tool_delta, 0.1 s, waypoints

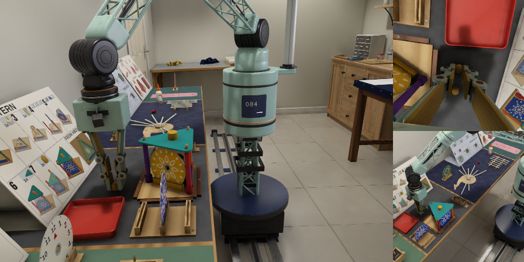R -247 392 699, 0 100 1, -100 0 0, 17. Camera 429, -2 34 94, 100 4 0

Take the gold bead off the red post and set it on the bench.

R500499514499502500523
